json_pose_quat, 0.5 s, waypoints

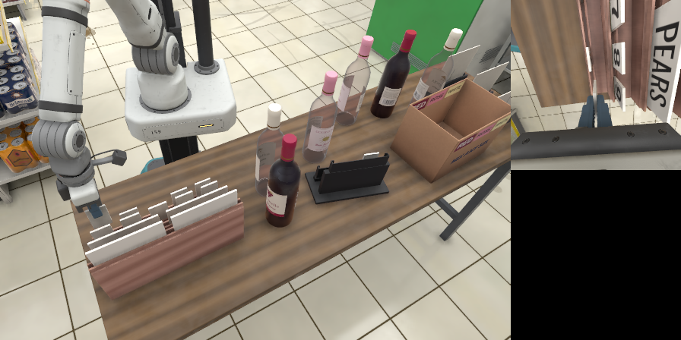R 503 -171 130, 4 -2 -100, 96 27 3, 4. Camera 1011 76 822, -62 15 -77, 21 98 2
{"arm": {"position": [0.503, -0.171, 0.130], "rotation": [0.023, 0.606, 0.795, 0.003], "gripper": 0.004}}

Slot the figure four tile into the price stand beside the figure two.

{"arm": {"position": [0.522, -0.055, 0.257], "rotation": [0.218, 0.602, 0.756, 0.134], "gripper": 0.000}}
